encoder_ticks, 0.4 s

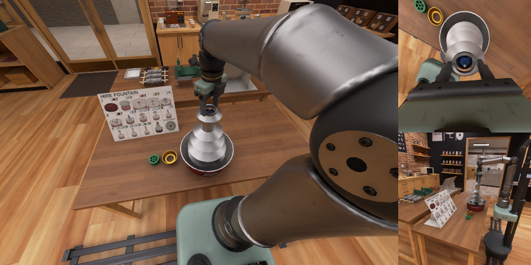R joints -15 -7 -8 108 -2 79 -30, 390 36 379, 0 -1 -100, 61 -79 1, 61. Torso joints 444. Base. Camera 8 138 711, 63 -10 -77, -16 -99 0
1877,1971,1958,3278,2031,2947,1703,61,444,0,0,2048

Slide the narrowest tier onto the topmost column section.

1878,1975,1957,3310,2031,2910,1703,51,444,0,0,2048
